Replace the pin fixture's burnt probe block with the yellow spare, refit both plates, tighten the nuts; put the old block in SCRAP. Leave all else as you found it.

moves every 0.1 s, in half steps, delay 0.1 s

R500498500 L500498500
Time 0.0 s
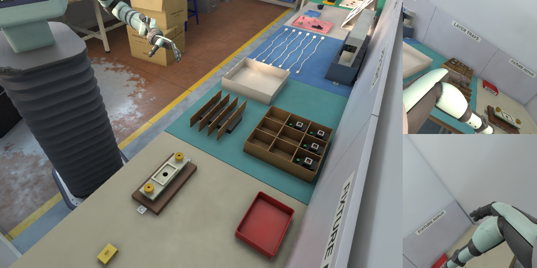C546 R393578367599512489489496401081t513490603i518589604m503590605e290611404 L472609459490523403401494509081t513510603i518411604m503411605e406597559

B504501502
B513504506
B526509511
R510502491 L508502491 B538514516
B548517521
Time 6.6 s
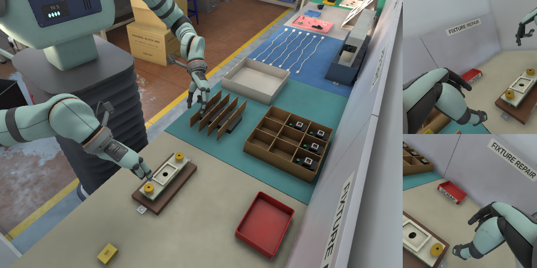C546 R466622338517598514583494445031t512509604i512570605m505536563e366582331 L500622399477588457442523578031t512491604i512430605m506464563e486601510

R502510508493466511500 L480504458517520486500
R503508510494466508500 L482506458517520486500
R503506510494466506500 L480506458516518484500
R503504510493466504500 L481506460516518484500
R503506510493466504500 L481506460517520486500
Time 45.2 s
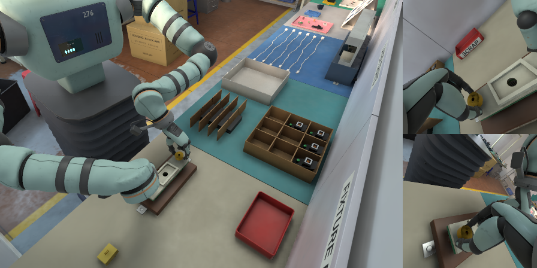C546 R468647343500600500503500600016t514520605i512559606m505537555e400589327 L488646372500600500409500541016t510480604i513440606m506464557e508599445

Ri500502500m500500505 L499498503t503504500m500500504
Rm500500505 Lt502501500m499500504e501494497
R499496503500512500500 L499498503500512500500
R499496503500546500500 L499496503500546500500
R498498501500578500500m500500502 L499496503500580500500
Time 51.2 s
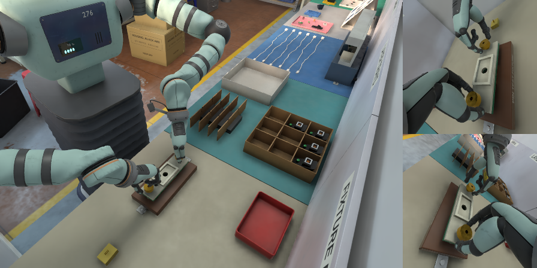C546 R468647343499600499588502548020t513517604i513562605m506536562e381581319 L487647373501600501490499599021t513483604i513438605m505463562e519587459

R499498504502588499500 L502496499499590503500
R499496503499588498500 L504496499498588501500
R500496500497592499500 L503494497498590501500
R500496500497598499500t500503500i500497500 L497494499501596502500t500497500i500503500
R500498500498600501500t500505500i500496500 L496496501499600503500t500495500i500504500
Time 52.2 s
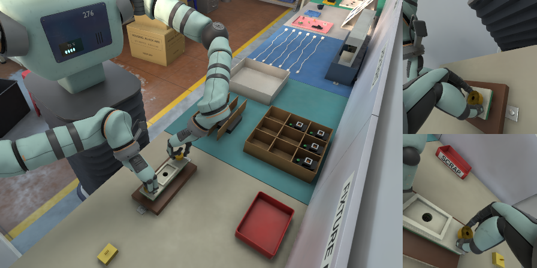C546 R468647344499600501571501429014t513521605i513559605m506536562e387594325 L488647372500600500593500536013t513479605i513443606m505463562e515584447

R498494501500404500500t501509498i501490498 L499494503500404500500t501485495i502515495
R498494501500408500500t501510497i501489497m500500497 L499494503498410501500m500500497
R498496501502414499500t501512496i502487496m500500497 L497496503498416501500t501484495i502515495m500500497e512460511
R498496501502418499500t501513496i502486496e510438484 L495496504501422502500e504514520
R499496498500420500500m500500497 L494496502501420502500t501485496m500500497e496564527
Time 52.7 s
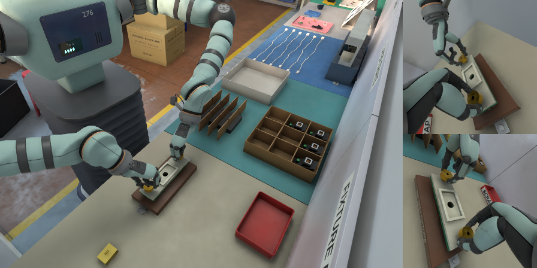C546 R468647344499600500600501506011t513523604i513557605m506537558e378583319 L488646372500600501536499593011t512477604i513444605m505463558e521573456

R501494496500418500500t501514497i501485496e523480499 L499496503498416501500
R501494497499412498500t501514496m500500497 L501496502497410499500
R499494498501404497500 L498496501499404498500t503485496m500500498
R499496498502396499500 L498498501499396498500
R502494499502402499500t499514496m500501498 L500498500501402497500
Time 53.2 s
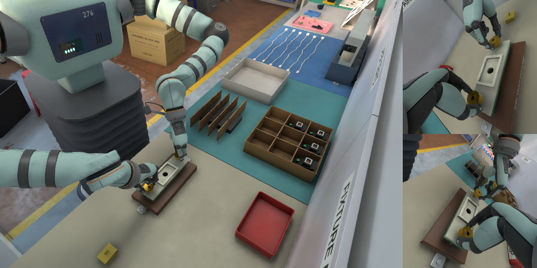C546 R468646344499600498563502578010t515524604i512557605m506537554e384580319 L488646372499600500454500589011t512477604i512444605m505463555e518588457

R503492501502428499500 L501494502501428497500m500499498
R501488502502450499500 L499490503501450497500
R501484502500460500500 L499488503502462499500
R501482502500466500500 L499486503502466499500
R501482502500470500500 L499482503499470498500
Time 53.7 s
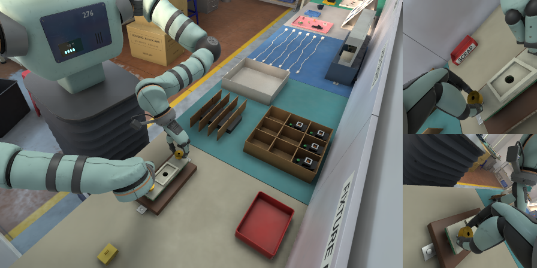C546 R468645343500600500510500599011t514524604i512557605m506538553e397583324 L488645372499600500413500550012t513477604i512444605m505462553e511596447

R499482503500474500500t499509498i502489497 L499482503500474500500
R499482503500482500500t499504499i502494498 L499484503500482500500
R499486504500490500500 L499486503502490499500
Rm500500501
Rt500506499i500494499
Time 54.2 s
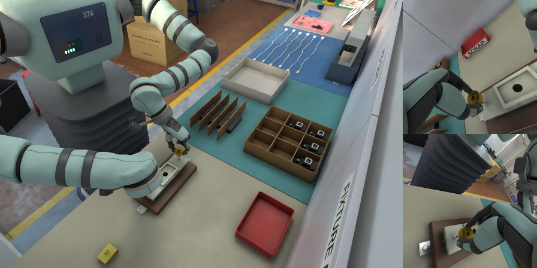C546 R468641343500600500493500600012t512522604i514556605m506538553e402581326 L488641372500600500406500534012t513477604i512444605m505462553e508595442

Rt501508498i500493498
Rt501510498i500491498
Rt501512497i501489497m500500499
Rt502514496i502487496e499526509
Rt502515496i503486496e497548516 Lt500485496
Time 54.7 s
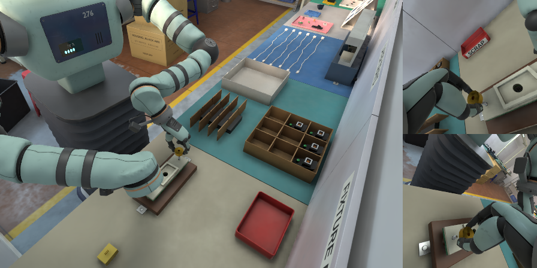C546 R468641343500600500493500600012t512523604i512556605m506538553e402581326 L488641372500600500406500534012t513477604i512444605m505462553e508595442

Re498556520
Ri502485496e501554523
Re504552526
Re507550529
Re507534523
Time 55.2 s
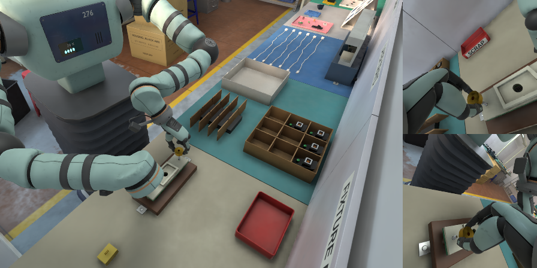C546 R468641343500600500493500600011t513523604i513556605m506537552e401595331 L488641372500600500406500534012t512477604i512444605m505462553e508595442

hold
R498496501
hold
hold
R509496495498510501500 L509496495498506501500
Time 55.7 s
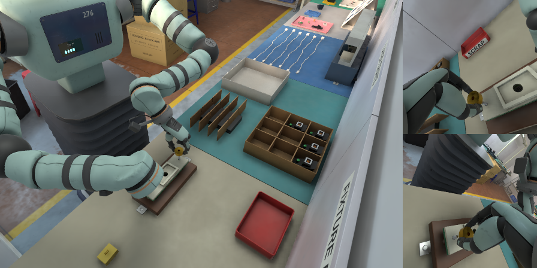C546 R468641343500600500493500600011t513523604i513556605m506537552e402600333 L488641372500600500406500534012t512477604i512444605m505462553e508595442

R523496486498520501500 L523496486498514501500
R535498478500528500500 L535498478499522498500
R542500474499534498500 L542500474499528498500e514484512
R540502474499536498500 L543502471500530500500
R537504477499538498500 L540506474498530501500
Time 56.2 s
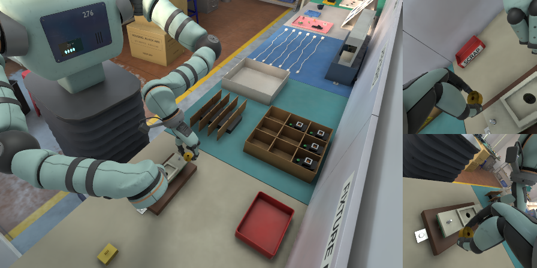C546 R476642338500600500516500599011t513523604i513556605m506537552e405598335 L497642367500600501414500550012t512477604i512444605m505462553e511593445

R533510479500538500500 L535510478498532501500
R527514481500538500500 L532514481498532501500
R525518486497538499500t503515495 L526520483497530499500
R521520487497538499500 L524524484497530499500
R519524487499538498500 L521528487500530500500
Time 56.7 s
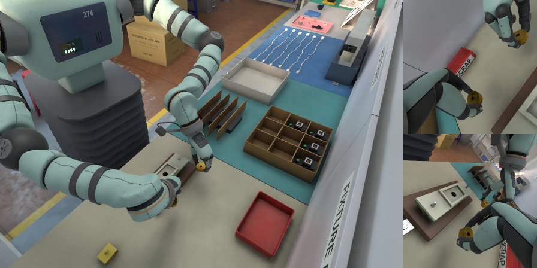C546 R485646332499600500550500587011t514523604i513556605m506537552e409598337 L506647360500600500432500573012t512477604i512444605m505462553e513592448

R517526488499538498500 L519530487500530500500
R516528491497536499500 L517528488498530501500
R515528493500536500500t500514496 L516524491498526501500
R513524494500530500500 L513520494498518501500
R509522495499524498500 L507518496500512500500
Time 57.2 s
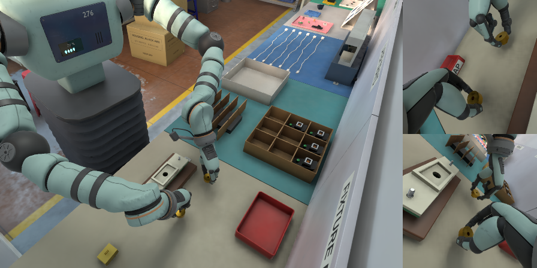C546 R490655329499600500576500565010t515524604i513556605m506537552e407602339 L511655357500600500453500588012t512477604i512444605m505462553e513593449

R503522497499514498500 L502518499500506500500
R500520500500506500500t500511497i501488497 L498516501t501488497i502512497
R499510503t500504499i500496499 L498508501500502500500t500496499i500504499
R499500503t500499500i500501500 Lt500501500i500499500
Rt500499500 L499498503t500501500i500499500
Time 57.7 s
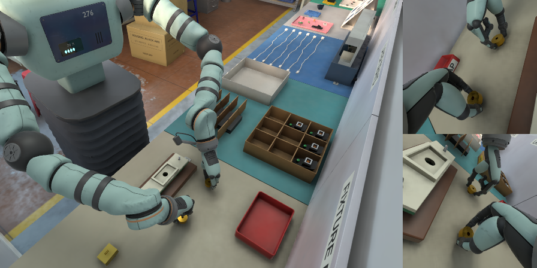C546 R491660328500600500582500557012t514523604i512556605m506537552e408604341 L512660356500600500458500591012t512478604i512443605m505462553e512595448

R499494503t500498500i500502500 L499496503t500502500i500498500
R496476501502504499500t500498500i500502500 L499482503498498501500t500502500i500498500
R492458501506510500500i500502500 L497466505497496503500t500502500
R486456502513520500500t500492500i500507500m500499503 L495460512494494506500t500508500i500493500m500501503e516482516
R480462502519526500500t499487500i500513500m500499506 L493460517489490512500t500513500i500487500m500501506
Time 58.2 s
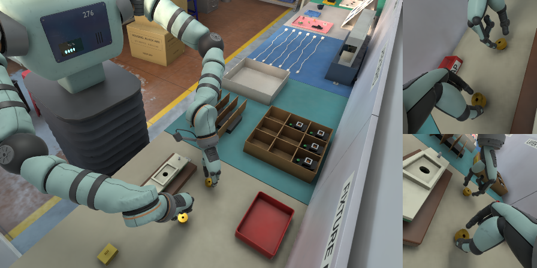C546 R491655328500600503585498553016t514520604i513559605m506537552e405604339 L512656357498600498456501590017t512480604i512440605m505462553e513594450

R477466501523530499500t499482500i500517500m500499507 L492464520487486517500t501518500i501483500m500502506
R478470503523530499500t499484500i500515500m500500506 L490466522485486518500t501516500i501486500m500501506
R478474503523530499500m500500504 L487470525485486518500m500500504
R475478506523530501500m500500503 L485474524485486518500t500505500i500496500m500499503
R471480507523530501500 L483480525485486520500
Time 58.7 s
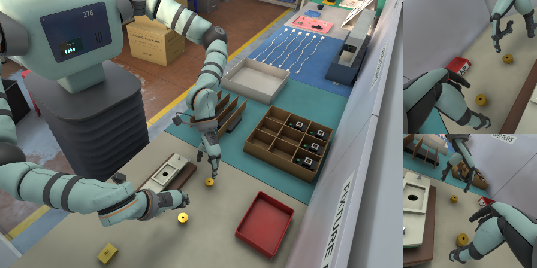C546 R485647329504597523596490525045t513500604i513579606m506536561e394607334 L508647362484597484444505583045t513500605i513422605m505464561e517593460

R471482507523530499500 L480484528487486519500
R470486510523532499500 L476486531487486517500m500500501
R468490512523530499500 L476488531485486518500
R466492511523530499500 L474490531485486518500
R466492513523530501500 L472494530485486518500
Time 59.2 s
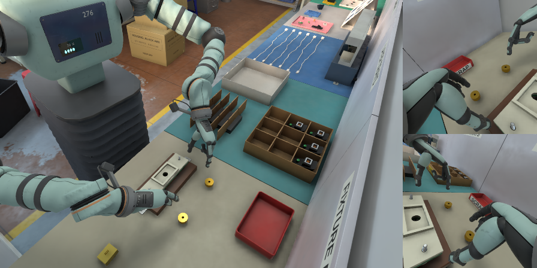C546 R477644332514590541599488494046t513499604i513579605m506536562e379611333 L503643369471590468433505574047t513501605i513420605m505463562e517598472

R464494514521530501500 L472494530485486518500
R464494514521530500500 L471494533485486518500e484528541
R465494516523530499500 L470498531485486518500e481530540
R468498517523530501500 L470506524485486518500
R472508518523530501500 L475518512488488514500
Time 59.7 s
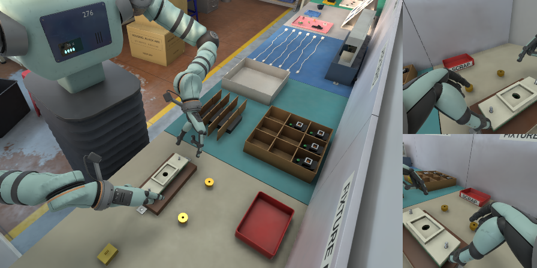C546 R468642336527580553593493463046t513499604i513579605m506536562e364615335 L495642376463579451423503563047t513501605i513420605m505463562e513606484

R481518519521528500500 L478528503490490514500
R494534521516522499500 L484532495493492511500
R503540522513516500500 L489530491496494506500
R505526515506510500500 L494518494
L497504499498500501500
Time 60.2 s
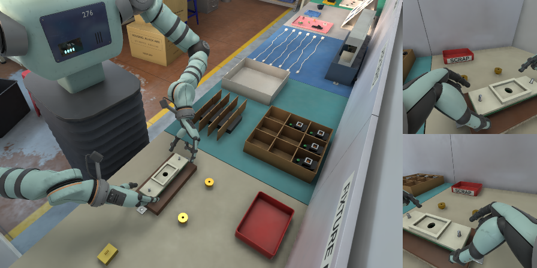C546 R466650341539571558583500444046t513499604i513579605m506536562e357622343 L490650375460571442418500557047t513501605i513420605m505463562e504617487

R499498503 L499498503
hold
R499498503t500503500i500498500 L498498501t500498500i500503500
R504504507t500504500i500497500 L494504496t500497500
R508512512t500508501i500493501m500500498 L492510490t500493501i500508501m500500498
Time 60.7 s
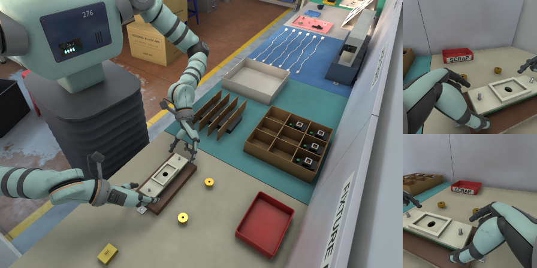C546 R466650341540571558582500443045t513500604i513578606m506536562e357623344 L490651375460571442418500557045t513500605i513422605m505463562e504618487

R506512513t500501500i501500500m499500500 L492512488t501500500i500501500m501500500
R506510511i500501500 L491510490t500496500i500505500m500500499
R502504508i500502499m500500501 L492504496t500501499i500498499m500500501
R499500504 L498500501i500498500
hold
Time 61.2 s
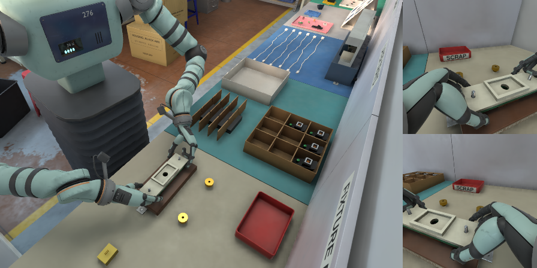C546 R468653344540571558582500443041t513502604i513576605m505536562e359625346 L488654372459571442418500557039t513496605i513426605m505463562e502620484

Rt500503500i500498500 Lt500498500i500504500
Rt500509500i500494500 Lt500494500i500509500
Rt500506500 Li500510500
Rt500504500i500494500 Lt500495500i500505500
Rt500503500i500495500 Lt500496500i500499500
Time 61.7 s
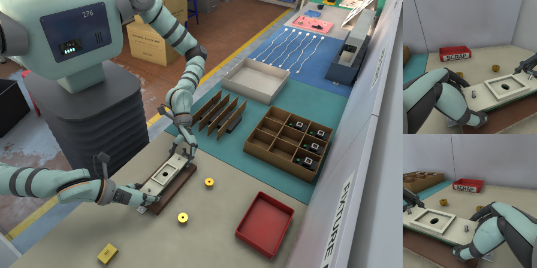C546 R468654344540571558582500443033t513508604i513571605m505536562e359625346 L488654372460571442418500557033t513493604i513431605m505463562e502620484

Rt500499500i500499500 Lt500498500i500503500
Rt500503500i500495500m500500499 Lt500494500i500508499m500500498
Rt500506500i500493500m500500497 Lt501495500m500500497
R499494503 L498494501t501494500i501509499
R499478503t501508500i501493500m500500497 L499478503t501493500m500500497
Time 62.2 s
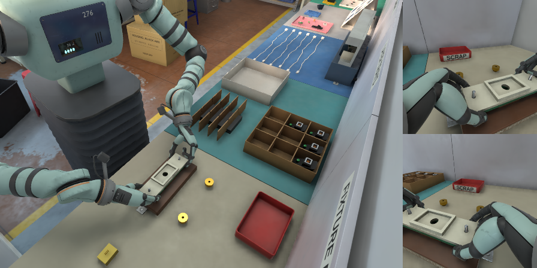C546 R468654344540571558582500443032t513508604i512569605m505536560e359625346 L488654372460571442418500557032t513492604i512431605m505463560e502620484

R498460501m500500497 L499462503m500500497e516484497
R498452501 L499454503e517480494
R499456503m500500497e503492491 L499454503e515484495
R499472503 L498470501t500493500m500500497e509490495
L498488501e505496496
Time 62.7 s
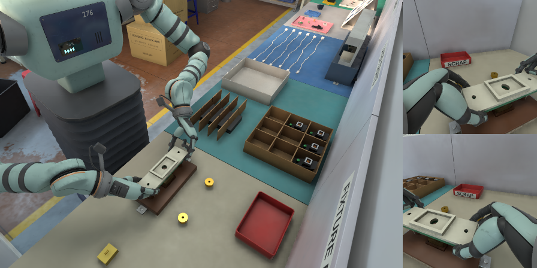C546 R468645344540571558582500443031t513509605i513569606m505536556e359622343 L488644372459571442418500557032t513492605i513432605m505463557e505617484

R500496500
Rm500501499
R502496499 L502496499
R518496490 L519496487
R536496476 L538496475
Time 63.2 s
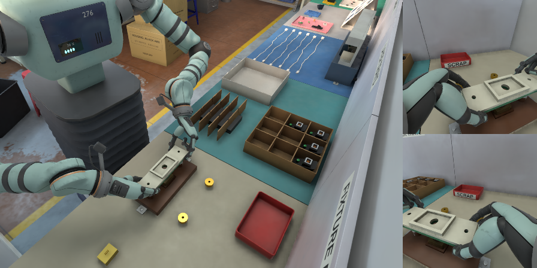C546 R469644343540571558582500443032t513509605i513569606m505537555e359622343 L489644372459571442418500557032t512492605i513432605m505463554e505616483

R553498464 L554498466
R562500459 L562502459500498500500
R564508456500500500500 L562508459e516474459
R558518460 L557518462e512478460
R548534467 L546534468e502492461
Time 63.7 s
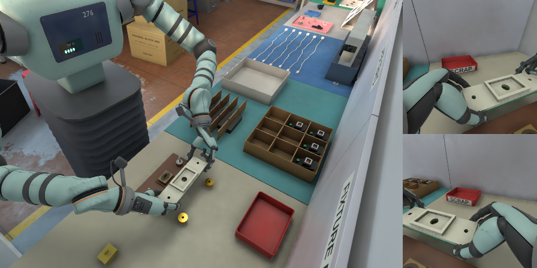C546 R485646332539571559583501444032t513509605i513569606m505537555e375619340 L504646361460571442418499557032t512492605i513432605m505463554e510610475

R536544476 L536544476e493502466
R523538486 L523538486e492506475
R511526494 L511526494e493506484
R502520499 L502518499e492506490
R500516500t501506500i500494500 L498514501t501494500i500505500e493506492
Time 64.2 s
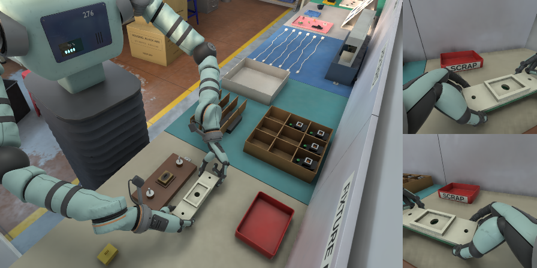C546 R492656327539571559583501444032t513509605i513569606m505537555e387619342 L512656356460571442418499557032t512492605i513432605m505463554e509610468

R498508501t500502500i500498500 L498508501t500498500i500502500
Rt500499500i500501500 L501502502499500498500t500501500i500499500
Rt500499500i500501500 Li500499500
Rt500498500i500502500 L498498501t500502500i500498500
Rt500497500i500502500 Lt500503500i500498500
R498494501t500494500i500506500m500500501 L499492503t500506500i500493500m500500501
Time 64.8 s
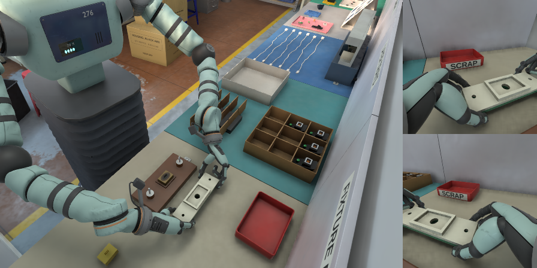C546 R492658327540571558583500444034t513507605i513571606m505537555e388619343 L512658356460571442418500557035t512494605i513430605m505463554e508611467

R494476496t500493500i500508500m500499504 L502474508t500507500i500491500m500500504
R491452490t500494500m500499506 L504454513t500505500m500500505
R485432494m500500505 L498434513m500500505
R475422502m500500504 L485426513t500498500i500504500m500500505
R446440514504500499500 L452448520t500492500i500506500e506494519
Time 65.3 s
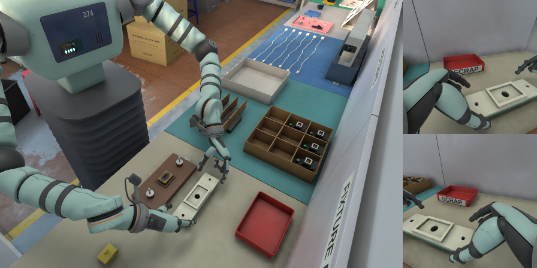C546 R491649326540571558582500443046t512499605i513579606m505536560e385617339 L513650358460571442417500556046t512501605i513421605m505463559e511608470

R418466525505500496500 L419478529t500489500e488520521
R403482532m500500501 L403494532502500499500i500506500
R403490532505498496500 L405502531t500498500i500505500
R418494527 L420504526502502499500t500499500
R440496522504500499500e440506517 L439504520i500503500
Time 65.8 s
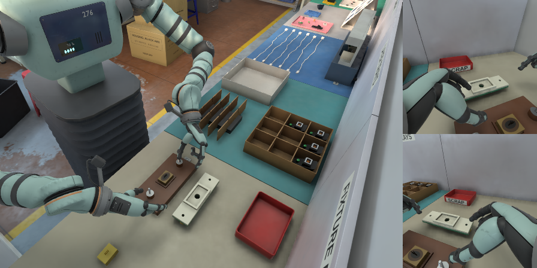C546 R470640331541569560582500443046t513499605i513579606m505536562e361617338 L493643365461572442417500556032t512491605i513429605m505464562e507614476

R468498512 L468502511t501495500i501506500m500500497
R489500506 Lt500499500i500501500m499500500
Li500499500m500500501
hold
L496500501m500500501
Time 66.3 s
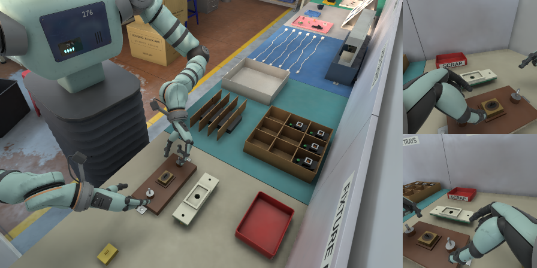C546 R462640334542567561582501443046t513499605i513579606m505536562e353618340 L485644367461572443418500557029t513489605i513433605m505464562e504618477

L489512491
L483526480t500498500i500503500
L479534473t500497500m500500499
L478536471t501492499i501508499m500500498e479516469
L482530476t500499500i500501500m500500499
